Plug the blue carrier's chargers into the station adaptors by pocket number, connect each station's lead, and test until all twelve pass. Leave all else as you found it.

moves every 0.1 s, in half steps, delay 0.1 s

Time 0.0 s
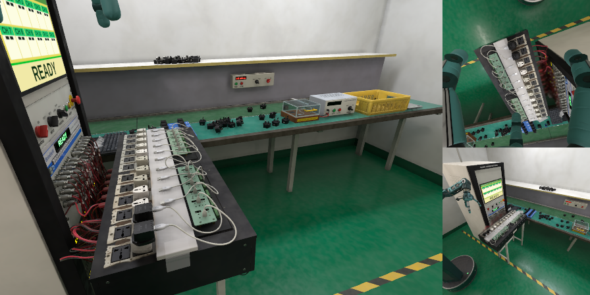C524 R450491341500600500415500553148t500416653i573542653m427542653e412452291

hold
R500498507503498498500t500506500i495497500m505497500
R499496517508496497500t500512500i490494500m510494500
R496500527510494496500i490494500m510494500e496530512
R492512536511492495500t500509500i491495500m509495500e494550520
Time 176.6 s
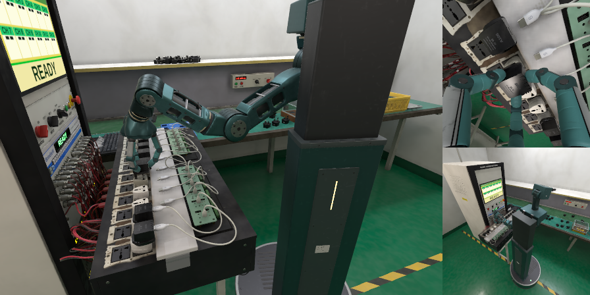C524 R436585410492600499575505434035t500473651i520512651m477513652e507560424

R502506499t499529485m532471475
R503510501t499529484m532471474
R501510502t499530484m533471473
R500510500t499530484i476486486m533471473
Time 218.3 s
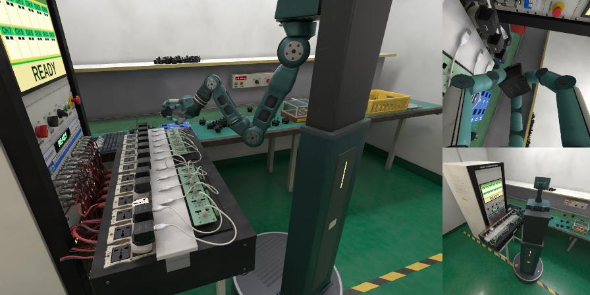C524 R440569501410526536492410543035t500474652i520512651m476514652e532589478

Rm525483485
Rm525483485
Rm525483485
R498500494503498501500m525483485
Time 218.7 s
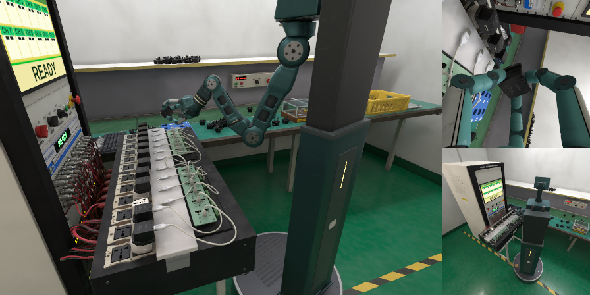C524 R440569501410526536492410544035t500474652i520512651m476514652e532589478

R494502483509490499500m525483485
R489502460517480496500m525483485
R483504433527468494500m525483485
R480504406539456494500m525483485
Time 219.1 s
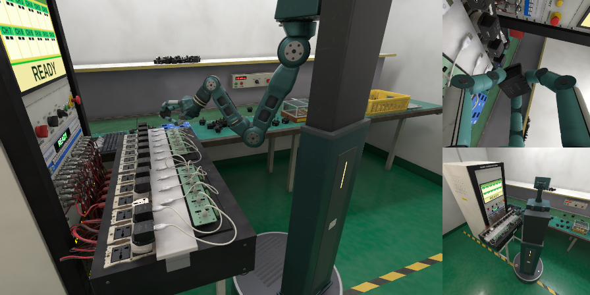C524 R438570495407524529486407534035t500474652i520512651m476514652e531589476

R480506387548448493500t500523489i479489489m527482484
R486506378552442495500t500526487i476487487m530481481
R496506375552440495500t500528485i473485484m533479478
R504504372553440497500t500530484i471484482m534478476
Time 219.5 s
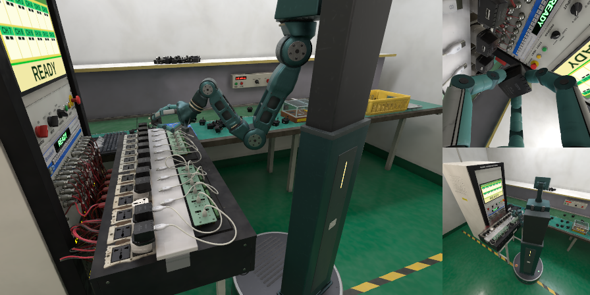C524 R435571470403523499477403492035t500474652i520512651m476514652e531589469

R511502372554440499500i472484482m534478476
R516500373554438499500t500528485i473485484m533479478
R522500374553438502500t500523489i480489490m526482484
R526498374553438502500t500521490i482490491m525483485
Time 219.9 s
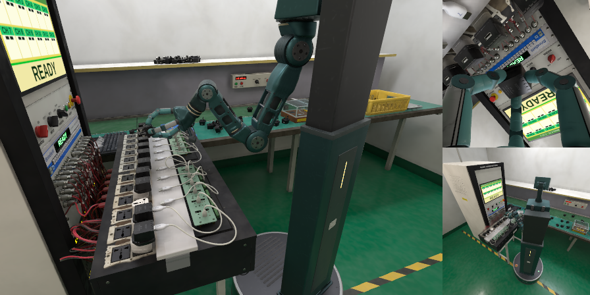C524 R437572442411531468489416447035t500474652i520511651m476514652e529588461

R529498375556438502500m525483485
R531498374559438500500m525483485
R533500372561438499500m525483485
R533502372563438495500m525483485
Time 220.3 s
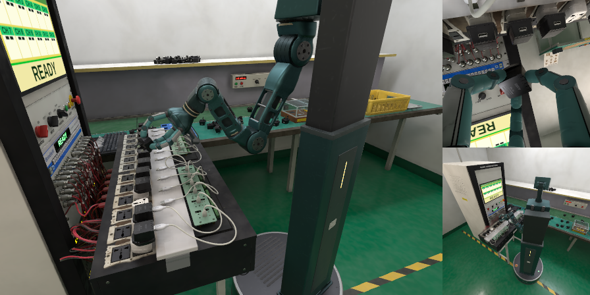C524 R444572414430549448521445419035t500474652i520512651m476514652e524583449

R531506374566440491500m525483485
R529506377569442485500m525483485
R526508388570446476500m525483485
R522508405567454471500t500525487i477487487m529481481
